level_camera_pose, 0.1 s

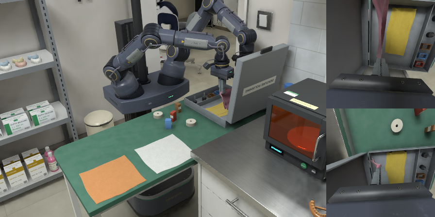R 243 635 1300, 4 100 -6, -56 7 83, 2. L 378 635 1391, 4 100 -6, -56 7 83, 2. Base. Camera 804, -3 48 88, 100 6 0
R561659575504600494444507583002 L595659598504600494444507583002 B500500500

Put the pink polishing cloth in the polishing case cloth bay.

R562665575504600493444508582000 L596665598505600493444509582000
